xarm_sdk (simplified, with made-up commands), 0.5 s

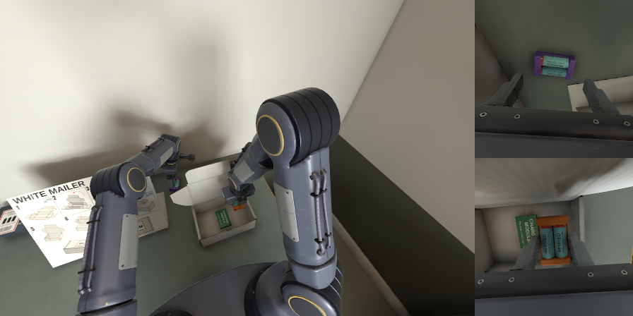R 406 -156 126, 21 0 -98, 1 -100 0, 44. L 658 79 72, 6 19 -98, -96 28 -1, 90. Base. Camera 48 -28 788, 64 -23 -73, -34 -94 0
right.set_servo_cartesian([406.3, -156.2, 125.7, 179.7, -12.2, 0.6])
right.set_gripper_position(338)
left.set_servo_cartesian([658.3, 79.5, 72.1, -179.7, 11.3, -106.2])
left.set_gripper_position(696)
base.move(0.0, 0.0, 0.0)

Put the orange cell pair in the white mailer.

right.set_servo_cartesian([406.5, -156.0, 126.0, 179.7, -12.2, 0.6])
right.set_gripper_position(318)
left.set_servo_cartesian([653.9, 84.5, 55.6, -180.1, 11.7, -110.1])
base.move(-0.2, -0.1, 0.0)
